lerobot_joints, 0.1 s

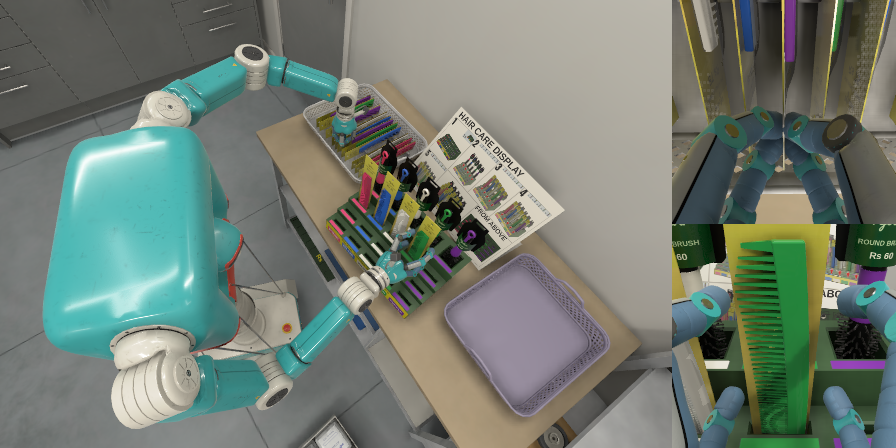R joints 20 6 -21 98 2 -25 146, 592 -72 190, 91 42 -4, 27 -65 -71, 81, tips 0 -48 123, 47 0 123, 0 47 123, -47 0 123. L joints 57 61 -67 70 -95 74 -5, 523 434 57, 0 -1 -100, 91 -42 1, 0, tips 0 6 123, 6 0 123, 0 -6 123, -6 0 122. Torso joints 504. Base. Camera 276 -353 981, 14 44 -89, 97 -23 4
{"right_j1.pos": 19.7, "right_j2.pos": 5.7, "right_j3.pos": -21.3, "right_j4.pos": 98.0, "right_j5.pos": 1.8, "right_j6.pos": -25.0, "right_j7.pos": 145.8, "right_grip.pos": 64, "right_thumb_x.pos": 0.0, "right_thumb_y.pos": -47.6, "right_thumb_z.pos": 122.7, "right_index_x.pos": 47.2, "right_index_y.pos": 0.0, "right_index_z.pos": 123.2, "right_middle_x.pos": 0.0, "right_middle_y.pos": 46.9, "right_middle_z.pos": 123.1, "right_ring_x.pos": -47.3, "right_ring_y.pos": 0.0, "right_ring_z.pos": 123.0, "left_j1.pos": 57.5, "left_j2.pos": 60.8, "left_j3.pos": -67.1, "left_j4.pos": 70.0, "left_j5.pos": -94.9, "left_j6.pos": 74.3, "left_j7.pos": -5.1, "left_grip.pos": 0, "left_thumb_x.pos": 0.0, "left_thumb_y.pos": 5.9, "left_thumb_z.pos": 122.7, "left_index_x.pos": 6.2, "left_index_y.pos": 0.0, "left_index_z.pos": 122.5, "left_middle_x.pos": 0.0, "left_middle_y.pos": -6.1, "left_middle_z.pos": 122.8, "left_ring_x.pos": -6.2, "left_ring_y.pos": 0.0, "left_ring_z.pos": 122.4, "t1.pos": 504.3, "forward.pos": 0.0, "left.pos": 0.0, "turn_left.pos": 0.0}

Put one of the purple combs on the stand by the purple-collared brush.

{"right_j1.pos": 17.3, "right_j2.pos": 9.9, "right_j3.pos": -23.4, "right_j4.pos": 106.8, "right_j5.pos": 2.2, "right_j6.pos": -31.2, "right_j7.pos": 145.2, "right_grip.pos": 68, "right_thumb_x.pos": 0.0, "right_thumb_y.pos": -50.6, "right_thumb_z.pos": 122.7, "right_index_x.pos": 51.2, "right_index_y.pos": 0.0, "right_index_z.pos": 123.2, "right_middle_x.pos": 0.0, "right_middle_y.pos": 50.9, "right_middle_z.pos": 123.1, "right_ring_x.pos": -51.3, "right_ring_y.pos": 0.0, "right_ring_z.pos": 123.0, "left_j1.pos": 59.8, "left_j2.pos": 63.1, "left_j3.pos": -66.2, "left_j4.pos": 72.4, "left_j5.pos": -93.6, "left_j6.pos": 77.5, "left_j7.pos": -4.3, "left_grip.pos": 0, "left_thumb_x.pos": 0.0, "left_thumb_y.pos": -15.1, "left_thumb_z.pos": 107.1, "left_index_x.pos": -22.8, "left_index_y.pos": 0.0, "left_index_z.pos": 98.2, "left_middle_x.pos": 0.0, "left_middle_y.pos": 23.9, "left_middle_z.pos": 98.8, "left_ring_x.pos": 21.5, "left_ring_y.pos": 0.0, "left_ring_z.pos": 99.5, "t1.pos": 505.0, "forward.pos": -0.1, "left.pos": 0.0, "turn_left.pos": 0.0}
